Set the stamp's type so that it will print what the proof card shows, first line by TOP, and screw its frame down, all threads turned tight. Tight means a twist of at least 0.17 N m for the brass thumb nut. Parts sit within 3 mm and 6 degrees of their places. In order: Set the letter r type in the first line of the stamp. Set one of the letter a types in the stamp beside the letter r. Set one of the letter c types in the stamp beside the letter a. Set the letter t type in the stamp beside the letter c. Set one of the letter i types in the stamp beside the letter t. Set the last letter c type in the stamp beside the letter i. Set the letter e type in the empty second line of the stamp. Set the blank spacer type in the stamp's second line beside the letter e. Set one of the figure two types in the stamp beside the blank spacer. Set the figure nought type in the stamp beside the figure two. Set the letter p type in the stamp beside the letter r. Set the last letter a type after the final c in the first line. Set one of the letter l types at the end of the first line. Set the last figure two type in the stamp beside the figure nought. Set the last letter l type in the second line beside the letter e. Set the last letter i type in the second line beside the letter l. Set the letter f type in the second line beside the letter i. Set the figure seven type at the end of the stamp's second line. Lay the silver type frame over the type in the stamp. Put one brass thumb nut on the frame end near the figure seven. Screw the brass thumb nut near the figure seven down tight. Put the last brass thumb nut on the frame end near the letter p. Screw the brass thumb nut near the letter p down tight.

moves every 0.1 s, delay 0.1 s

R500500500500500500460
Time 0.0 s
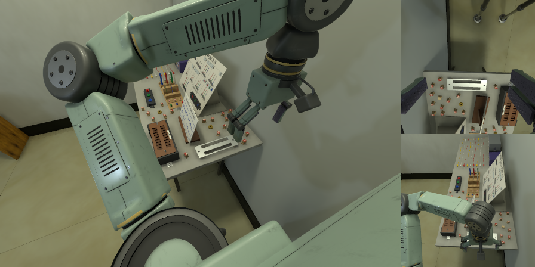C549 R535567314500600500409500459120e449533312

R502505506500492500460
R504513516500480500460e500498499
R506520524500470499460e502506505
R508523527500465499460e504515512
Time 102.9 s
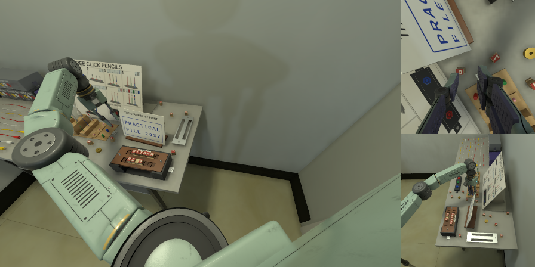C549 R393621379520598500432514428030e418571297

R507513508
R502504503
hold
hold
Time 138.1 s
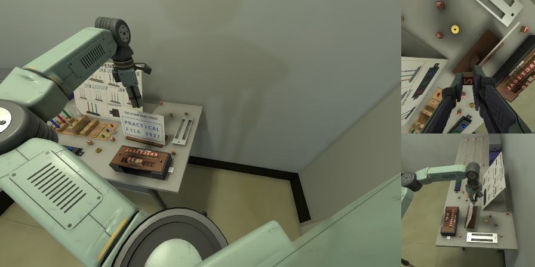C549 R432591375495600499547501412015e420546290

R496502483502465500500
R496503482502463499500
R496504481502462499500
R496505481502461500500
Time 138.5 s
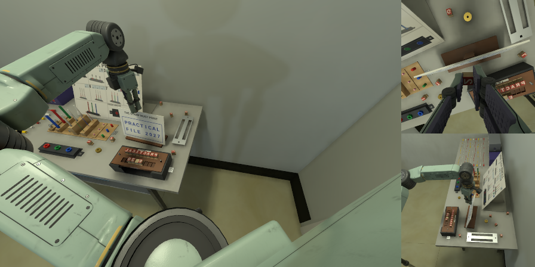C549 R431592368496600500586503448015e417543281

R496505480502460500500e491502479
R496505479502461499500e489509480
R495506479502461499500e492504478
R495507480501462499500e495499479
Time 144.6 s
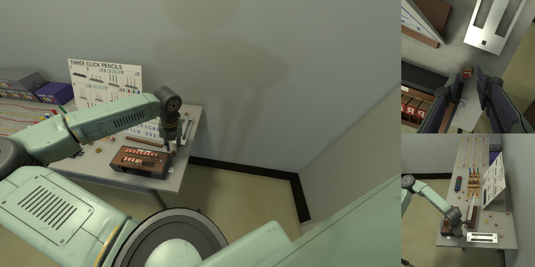C549 R470628344493600499598507516030e411559280

R499507500
R498514500
R498517500
R498514500499501500500
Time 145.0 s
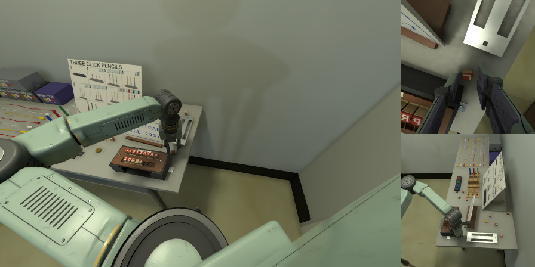C549 R469632344493600499598507516030e411560280

R499508500
R500503500500500500500
hold
hold
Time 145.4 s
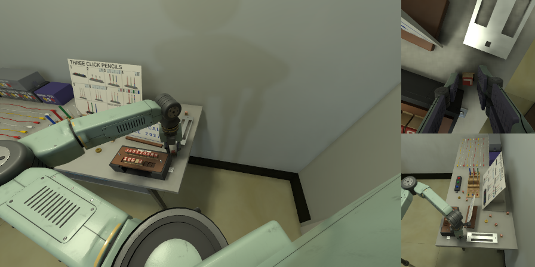C549 R469635344493600498599507515030e410562281

hold
R500500500500500500470
hold
hold
hold
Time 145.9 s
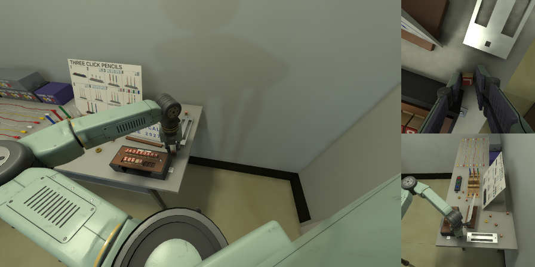C549 R469635344493600498599507515021e410562281

hold
hold
hold
hold
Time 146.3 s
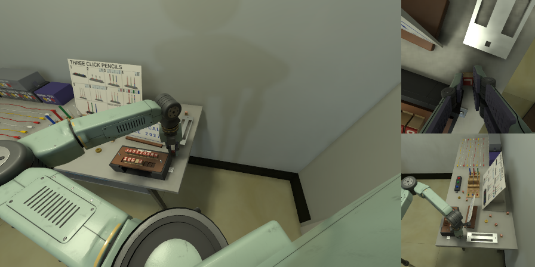C549 R469635344493600498599507515015e410562281

hold
hold
R500489501
R501478501
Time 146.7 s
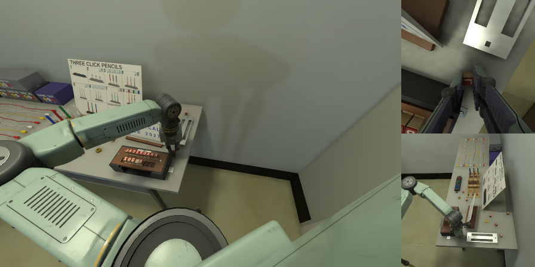C549 R469635344493600498599507515015e410562281

R501468500
R500461500
R499451499500503500500e503481494
R497445497499507500500e502481491
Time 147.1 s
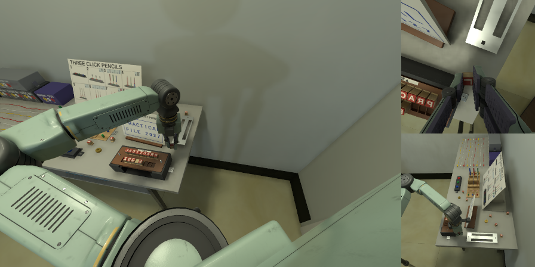C549 R469620344493600499599507515015e411556279

R492456492498519499500
R486470488497531498500
R483485485497538497500
R483495484497540497500e491509478
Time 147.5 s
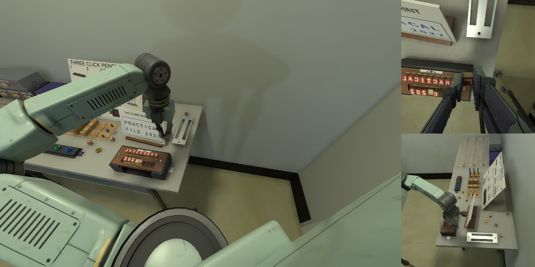C549 R465603340495600499598505482015e411551274

R483501485498540498500e493503476
R482503485499541498500e493507476
R483506484499540498500e494504474
R483507484499540498500e494508475
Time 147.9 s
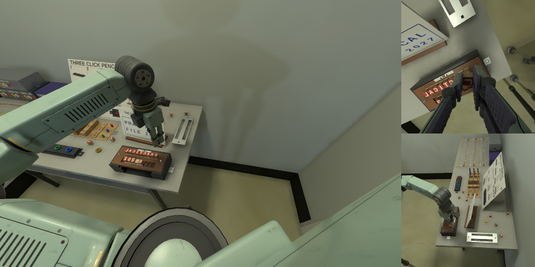C549 R458603334498600499572501431015e407555264

R483508484499540497500e496504473
R483509485499539497500e496507474
R483511485499540498500e495516478
R484513486500538498500e496516479
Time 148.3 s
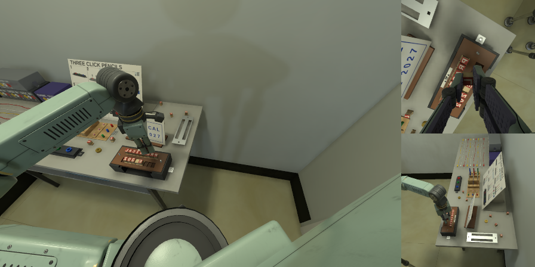C549 R450607327501600498521498402015e405558252

R488518489500530498500e499506481
R491519492500521499500e499506485
R496513496500511500500e499505493
R499505499
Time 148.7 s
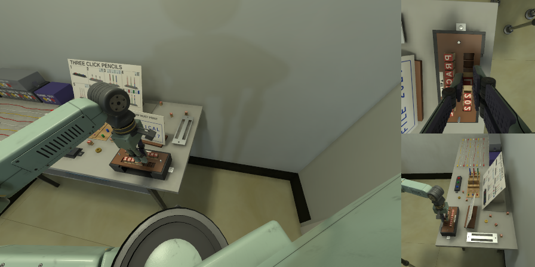C549 R445614322502600498482498402015e404563244

hold
hold
R500505500498499498500
R499511499497499497500
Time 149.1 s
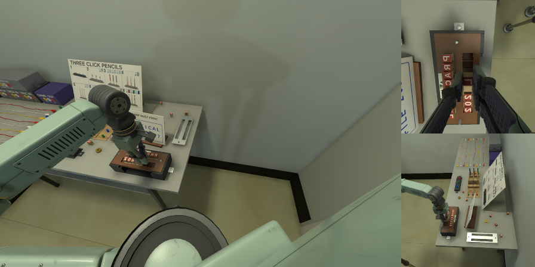C549 R445615322502600497481498402015e404563244

R499514499
R499512500
R500508501
R500504501
